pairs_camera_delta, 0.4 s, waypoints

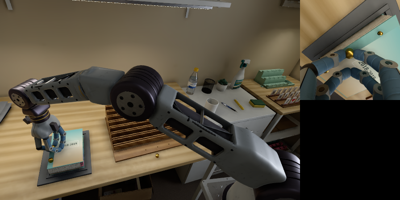R -377 187 679, 3 83 56, 27 -54 79, 10, tips 19 -13 146, 18 13 146, -18 6 146, -18 -4 146. Base. Camera 1458, 10 -81 -58

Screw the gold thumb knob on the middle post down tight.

position x=-11 y=+5 z=-10 rotation rx=-5.0 ry=+44.7 rz=+32.3 grip=-10 thumb thumb_x=+0 thumb_y=+13 thumb_z=-6 index index_x=+0 index_y=-19 index_z=-9 middle middle_x=+0 middle_y=-17 middle_z=-9 ring ring_x=+0 ring_y=+18 ring_z=-10 | base forward=+0 left=+0 turn_left=+0.0
